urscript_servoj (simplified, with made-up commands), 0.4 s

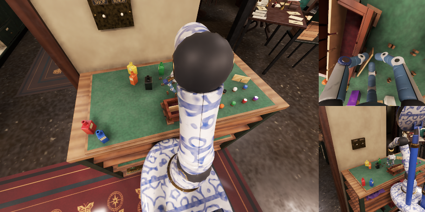R joints -24 13 -42 111 9 63 -14, 425 -82 62, -7 1 -100, 99 -13 -7, 18, tips 0 -17 147, 14 9 146, -15 9 146. Torso joints 439. Base. Head -15 55. Camera 10 132 577, 55 -15 -82, -26 -97 0
servoj([-0.4230, 0.2284, -0.7291, 1.9359, 0.1584, 1.1063, -0.2458])
rq_move(223)
set_thumb([0.000, -0.017, 0.147])
set_index([0.014, 0.009, 0.146])
set_middle([-0.015, 0.009, 0.146])
set_torso([0.439])
set_base([0.000, 0.000, 0.0000])
set_head([-0.2618, 0.9603])

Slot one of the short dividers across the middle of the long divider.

servoj([-0.4227, 0.2252, -0.7292, 1.9466, 0.1574, 1.0961, -0.2469])
rq_move(239)
set_thumb([0.000, -0.011, 0.146])
set_index([0.011, 0.007, 0.146])
set_middle([-0.011, 0.007, 0.146])
